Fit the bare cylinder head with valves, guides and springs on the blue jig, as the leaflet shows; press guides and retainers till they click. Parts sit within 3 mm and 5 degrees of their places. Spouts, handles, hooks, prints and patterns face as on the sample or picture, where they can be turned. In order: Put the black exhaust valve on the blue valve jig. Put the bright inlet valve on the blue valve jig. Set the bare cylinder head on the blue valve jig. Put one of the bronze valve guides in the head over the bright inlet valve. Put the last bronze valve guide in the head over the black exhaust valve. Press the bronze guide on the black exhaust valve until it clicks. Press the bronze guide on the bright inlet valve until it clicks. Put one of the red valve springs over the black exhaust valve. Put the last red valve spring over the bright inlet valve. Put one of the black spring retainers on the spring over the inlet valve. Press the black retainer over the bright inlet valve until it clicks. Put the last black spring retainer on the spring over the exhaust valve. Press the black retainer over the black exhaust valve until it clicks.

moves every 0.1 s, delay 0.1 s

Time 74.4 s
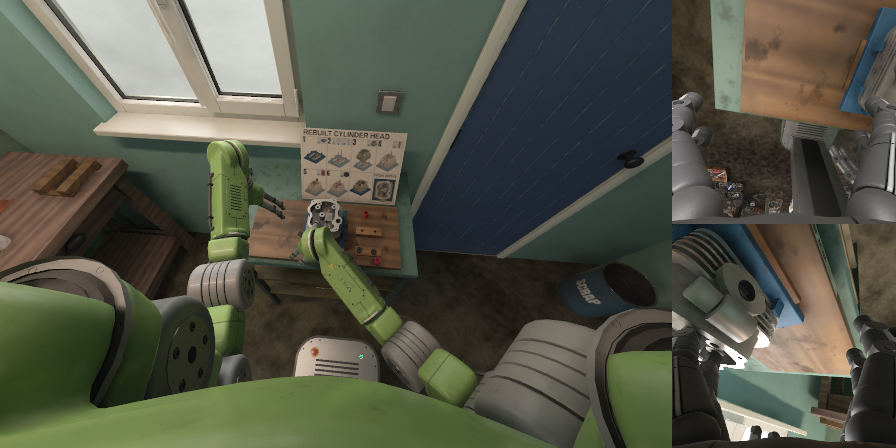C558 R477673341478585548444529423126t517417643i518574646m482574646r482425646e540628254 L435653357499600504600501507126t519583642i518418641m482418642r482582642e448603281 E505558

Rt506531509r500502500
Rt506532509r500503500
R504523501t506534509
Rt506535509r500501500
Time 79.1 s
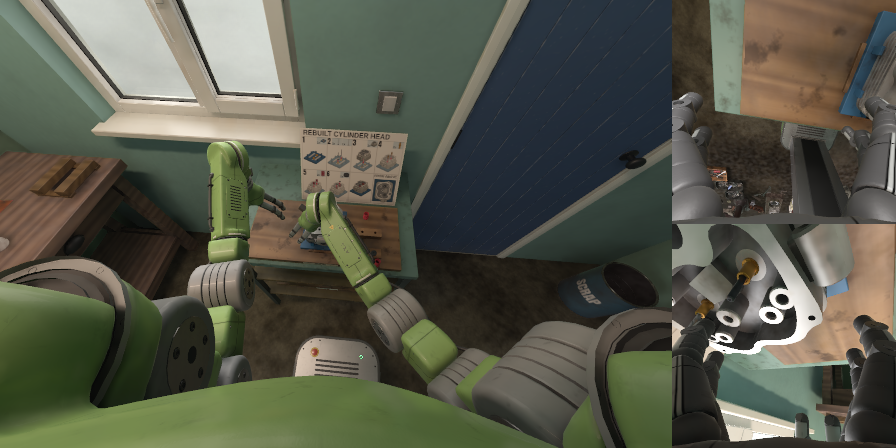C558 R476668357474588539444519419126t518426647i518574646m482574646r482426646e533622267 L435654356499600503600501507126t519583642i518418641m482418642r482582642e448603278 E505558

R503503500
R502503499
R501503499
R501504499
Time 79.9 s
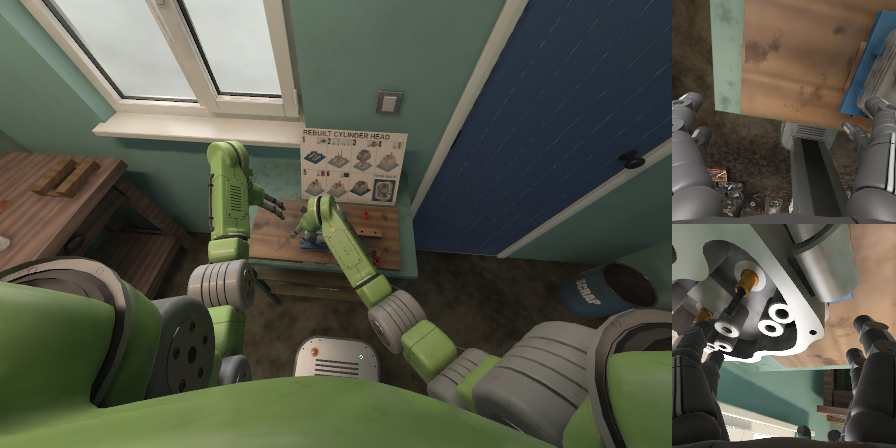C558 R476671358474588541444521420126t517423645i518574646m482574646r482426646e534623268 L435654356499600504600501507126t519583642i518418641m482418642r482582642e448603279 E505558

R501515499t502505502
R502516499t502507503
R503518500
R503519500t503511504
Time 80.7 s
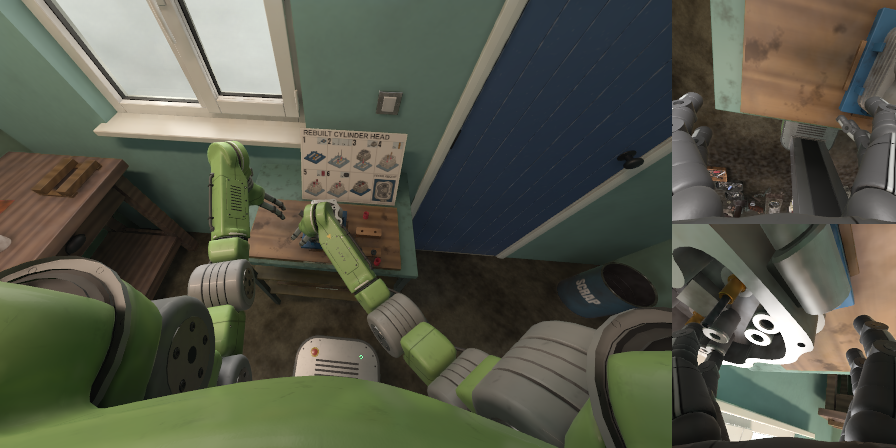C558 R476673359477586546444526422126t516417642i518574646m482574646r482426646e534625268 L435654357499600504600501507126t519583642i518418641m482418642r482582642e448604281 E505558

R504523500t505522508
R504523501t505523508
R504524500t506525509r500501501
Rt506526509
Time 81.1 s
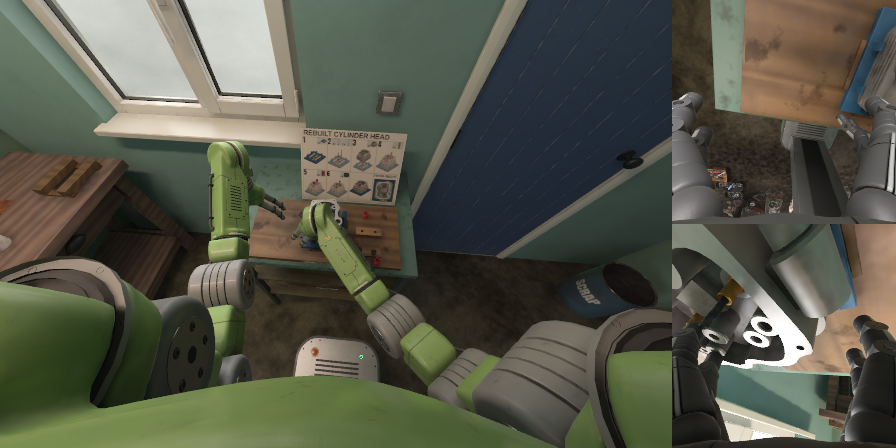C558 R476674359478585547444529422126t517418643i518574646m482574646r482426646e533625268 L435654357499600504600501507126t519583642i518418641m482418642r482582642e448604281 E505558

Rt506528509
Rt506530509
Rt506531509r500501501
Rt506533509
Rt506534509
Rt505535509
Rt505536508r500500499
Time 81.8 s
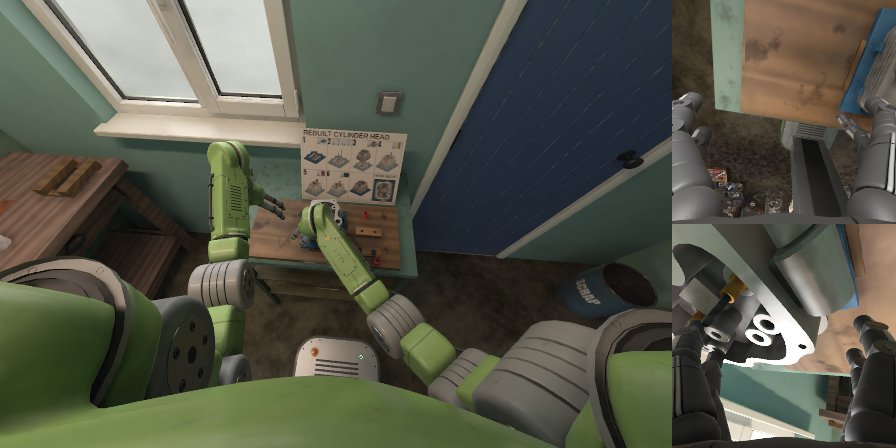C558 R476673360479585548444530423126t519420644i518574646m482574646r482426647e533625267 L435654357499600504600501507126t519583642i518418642m482418642r482582642e448604281 E505558

Rt505537508
Rt505537508
Rt505537507
Rt504537507
hold
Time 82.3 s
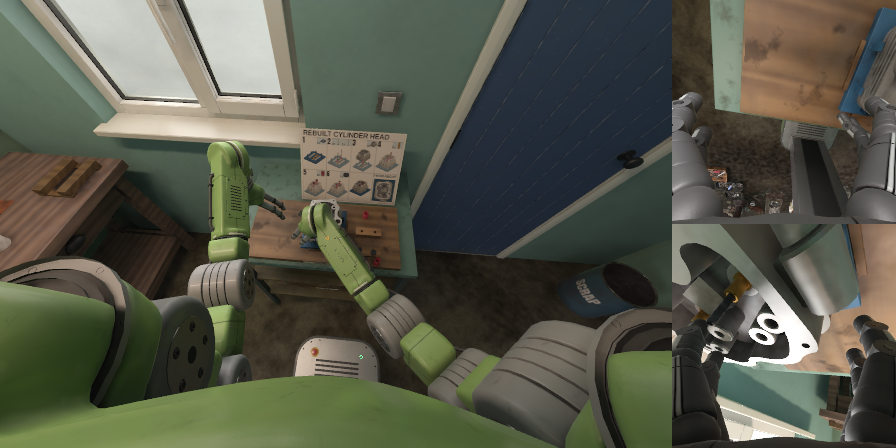C558 R476673360479585549444530423126t519422645i518574646m482574646r482426646e533625267 L435654357499600504600501507126t519583642i518418642m482418642r482582642e448603281 E505558

hold
R503517497
R503508498
R502500499
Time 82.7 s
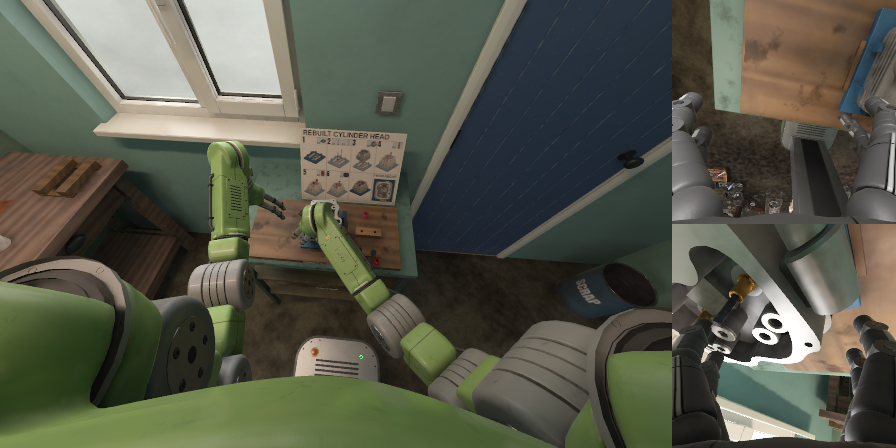C558 R476672359478586547444529422126t519426646i518574646m482574646r482426646e533625267 L435654357499600504600501507126t519583642i518418641m482418642r482582642e448603280 E505558

R501496497t503530505
R500488496t502510502
R498485494t499502501
R495483494t498497500
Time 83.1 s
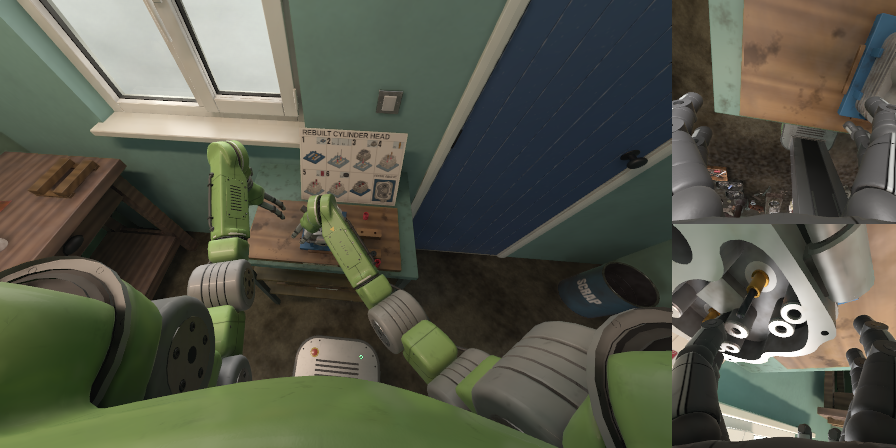C558 R477669357475588540444520420111t523447652i518574646m482574646r482426646e533623266 L435654355499600503600501507126t519583642i518418641m482418642r482582642e448603277 E505558

R493484494t497495499
R495491495t498494498
Rt498488497
Rt498487496
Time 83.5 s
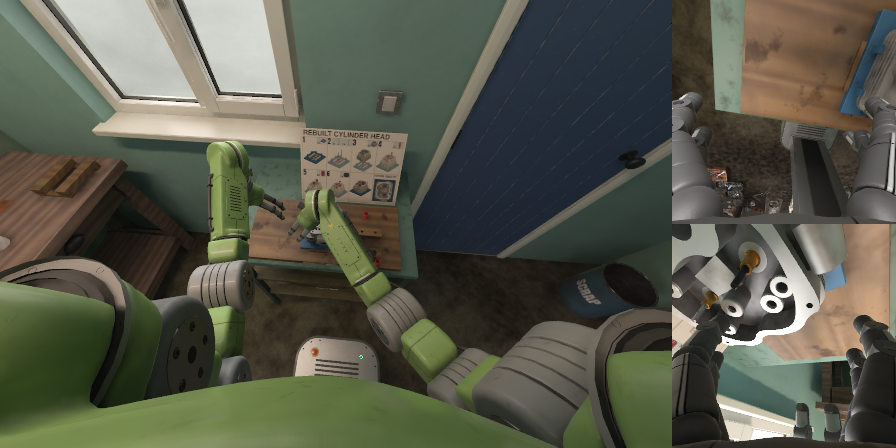C558 R475664357474588540444519420119t520439650i518574646m482574646r482426646e533622268 L435654356499600504600501507126t519583642i518418641m482418642r482582642e448603279 E505558

Rt498489497
hold
hold
R505493496500498500500t500506500i500494500m500494500r500506500
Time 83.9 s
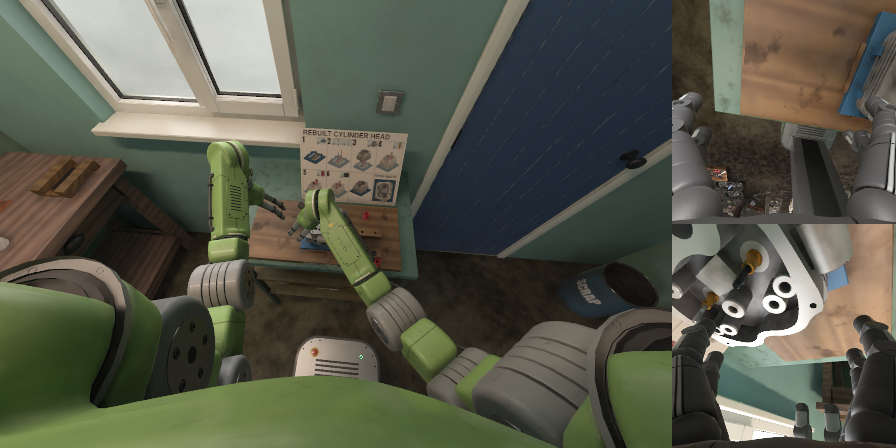C558 R475665357474588539444519419126t518426647i518574646m482574646r482426646e533622268 L435654356499600503600501507126t519583642i518418641m482418642r482582642e448603278 E505558

R512489493499495500500t500512500i500488500m500488500r500512500
R524494487498491499500t500512500i500488500m500488500r500512500
R536501482496487498500t500509500i500488500m500489500r500512500
R543505479495484498500t500506500i500488500m500488500r500512500
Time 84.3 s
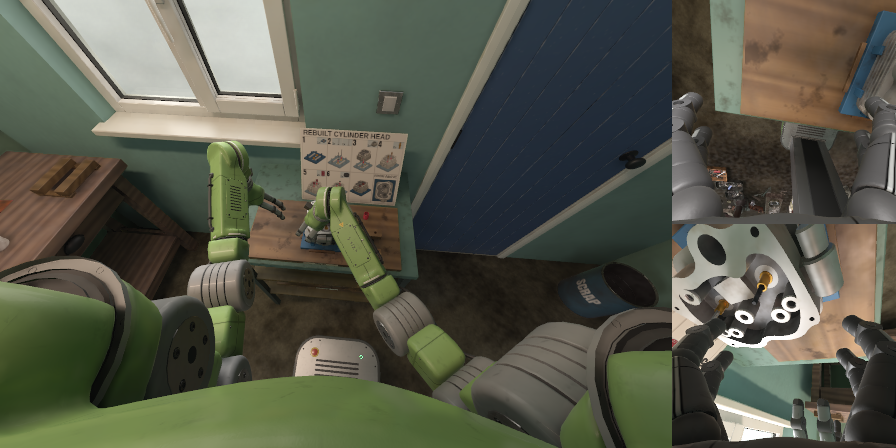C558 R483662353471589534453518414108t518438647i518562647m482562647r482438647e536622266 L435654356499600503600501507126t519583642i518418642m482418642r482582642e448603278 E505558

R545506478495482498500t500505500i500488500m500488500r500512500
R544506477495482497500t500505500i500488500m500488500r500512500
R544506477495483497500t500506500i500488500m500488500r500512500
R543508477495483497500t500507500i500488500m500488500r500512500
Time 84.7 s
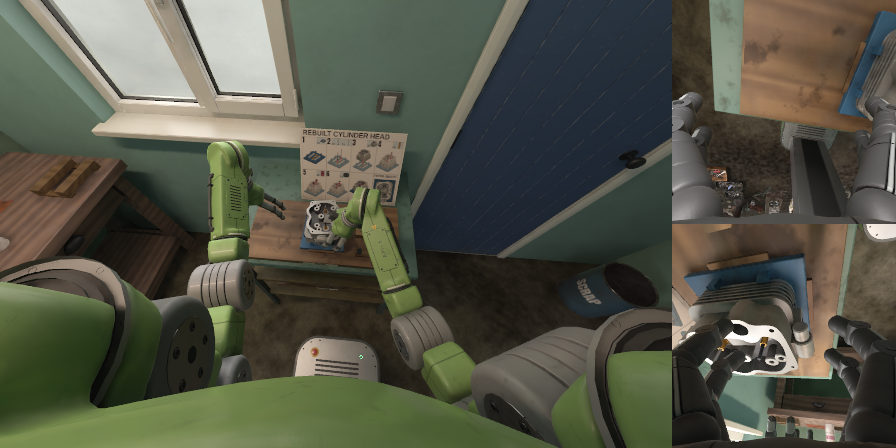C558 R501665343467592520477512403088t518445647i518548647m482549647r482452647e544623260 L435654356499600503600501507126t519583642i518418641m482418642r482582642e448603278 E505558

R543511478495483497500t500508500i500488500m500488500r500512500
R543515478495483497500t500509500i500488500m500488500r500512500
R542517478495483498500t500510500i500488500m500488500r500512500e508494493 Le500501501
R539516480496485498500t500509500i500488500m500488500r500512500
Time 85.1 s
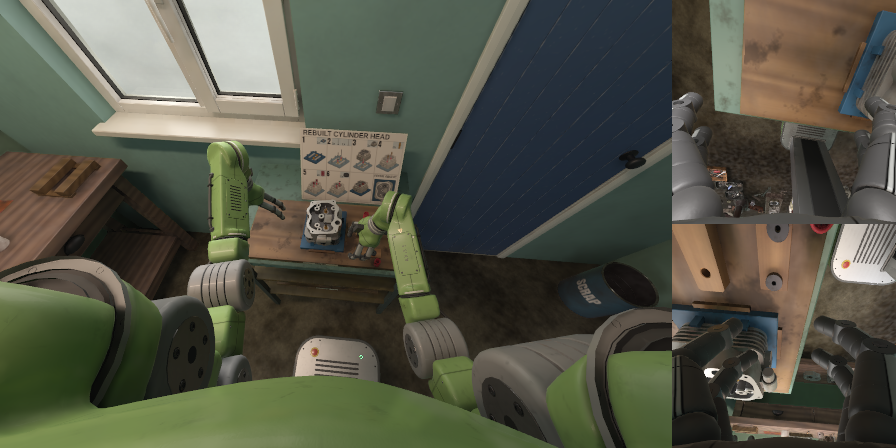C558 R520670334467594505503506400064t518455647i518535647m482535647r482465647e549622255 L435654356499600503600501507126t519583642i518418641m482418642r482582642e448603279 E505558

R535515482496487497500t500510500i500495500m500495500r500505500
R526512486497490498500t500512500i500495500m500495500r500505500
R517507491498493499500t500512500m500497500
R508503495t500504499i500493499m500493499r500507499
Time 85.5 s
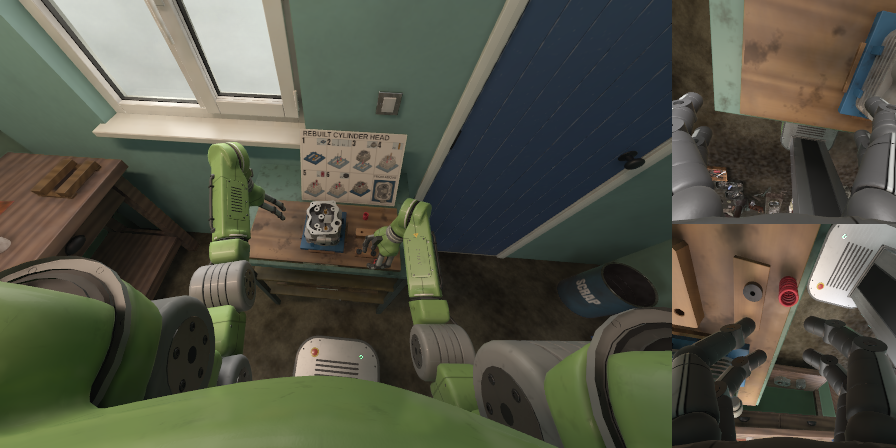C558 R533677327468595494521501402043t518468647i518526647m482527647r482474647e551621253 L435655356499600503600501507126t519583642i518418641m482418642r482582642e448605279 E505558

R502501498500499499500t500514496i500478493m500477493r500522493
Rt500502500i500499500m500498500r500501500
R500499499t500512497i500489496m500489496r500511496
Rt500497502i500511503m500512503r500489503
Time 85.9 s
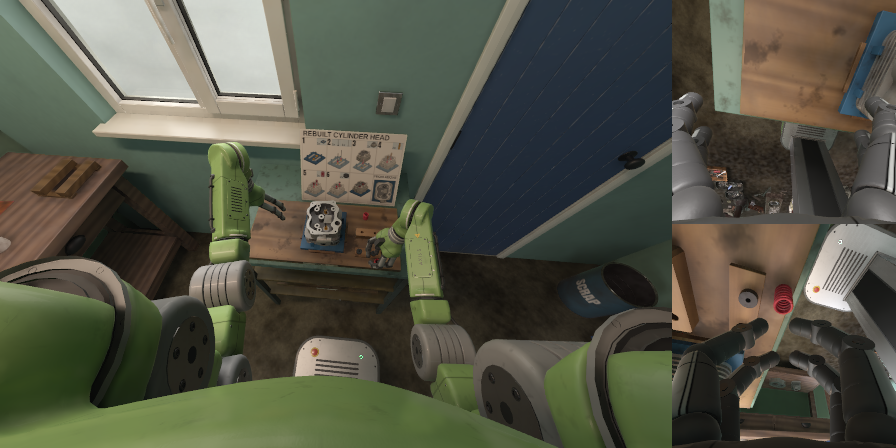C558 R534678326469595493523500403021t518477646i518515644m482514644r482485644e552621253 L435655356499600503600501507126t519583642i518418642m482418642r482582642e448604279 E505558

Rt500498501i500508502r500492502
Rr500490503
R499500500
hold
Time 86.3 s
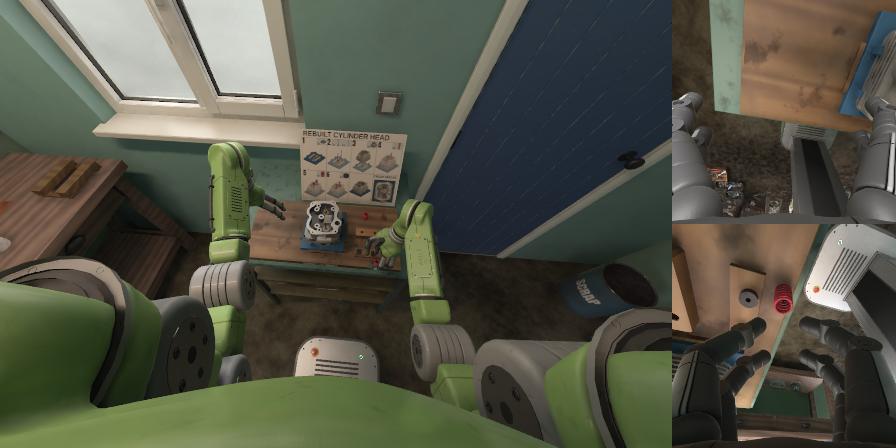C558 R534678326469595493523500403031t518476647i518523646m482523646r482477646e552621253 L435655356499600503600501507126t519583642i518418641m482418642r482582642e448605279 E505558

hold
hold
R502507499
R503515499
R503517499
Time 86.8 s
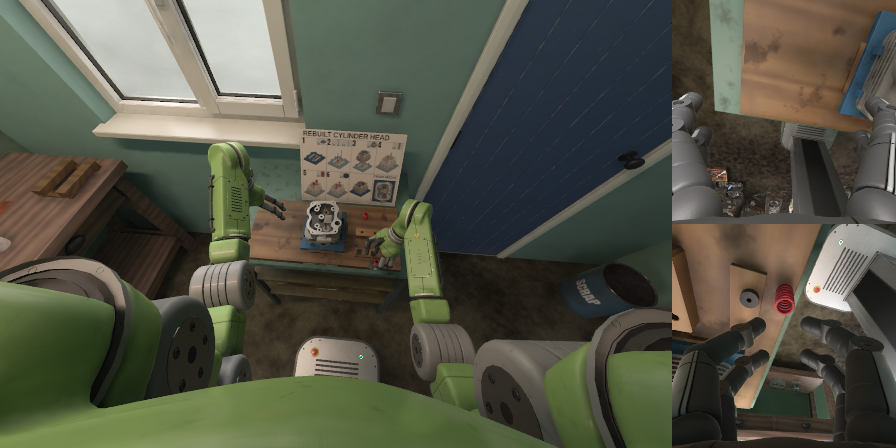C558 R534679326470595493523500403032t518476647i518524646m482524646r482476647e552621253 L435655356499600503600501507126t519583642i518418642m482418642r482582642e448605279 E505558

R502514499
R501508499
hold
hold
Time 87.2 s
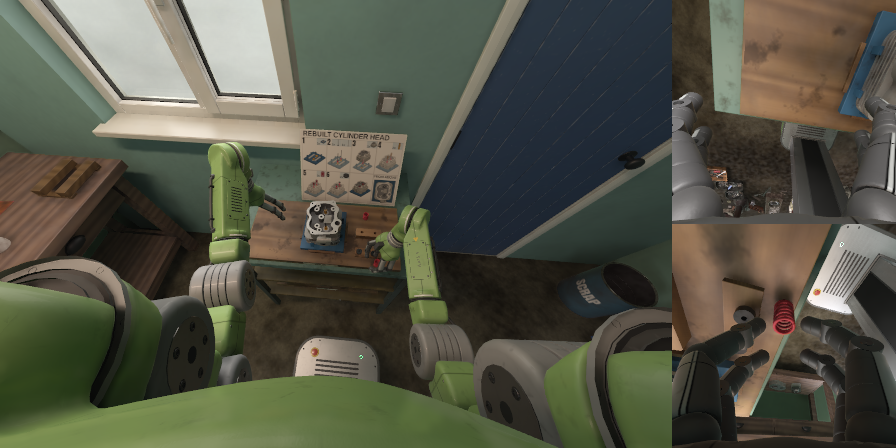C558 R535685326469595493523500403032t518476647i518524646m482524646r482476647e552623253 L435655356499600503600501507126t519583642i518418641m482418642r482582642e448604278 E505558

R500499498
Rt500503500i500498500m500498500r500503500
Rt500505500i500495500m500495500r500505500
Rt500505500r500505500
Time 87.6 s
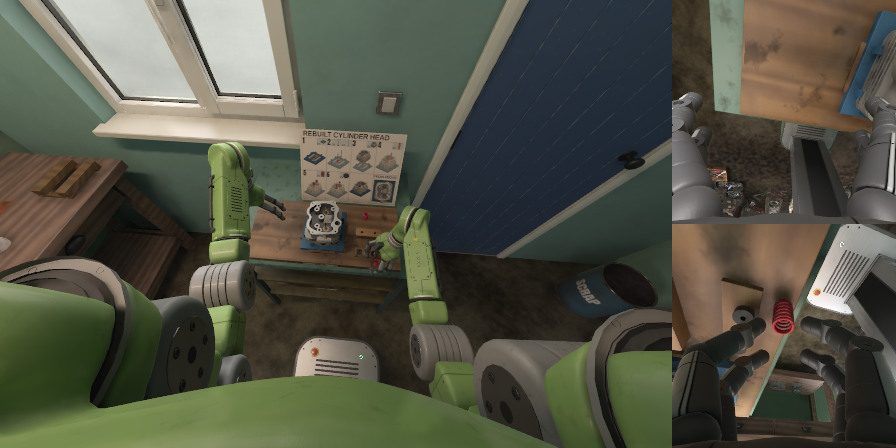C558 R535685326469595493522500403031t518476647i518524646m482524646r482476647e552623253 L435655356499600503600501507126t519583642i518418641m482418642r482582642e448605279 E505558

Rt500505500i500495500m500495500r500505500
Rt500501500i500499500m500498500r500501500
Rt500504498i500495498m500495498r500506498
R499499499t500505498i500493498m500493498r500507498
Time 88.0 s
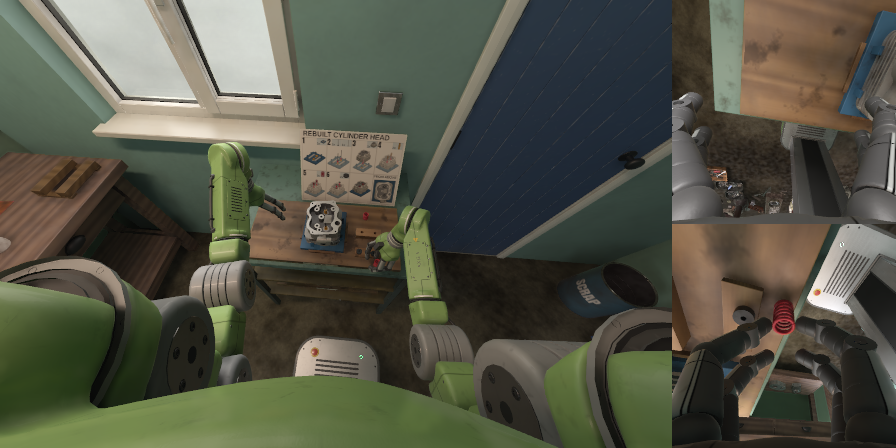C558 R535685326469595493522500403021t518482647i518519646m482519646r482482647e552623253 L435655356499600503600501507126t519583642i518418642m482418642r482582642e448604279 E505558

R497494501
R495488503
R488481507
R480475511i500494498
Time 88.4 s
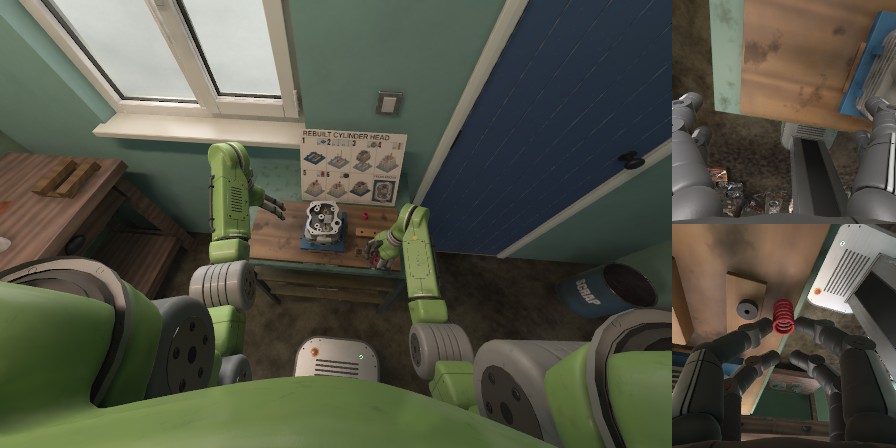C558 R534682327469595493523501403018t518483646i518517646m482513645r482488645e552623254 L435655356499600503600501507126t519583642i518418642m482418642r482582642e448605279 E505558

R472472515
R467472518
R466473520
R465474520500500500500
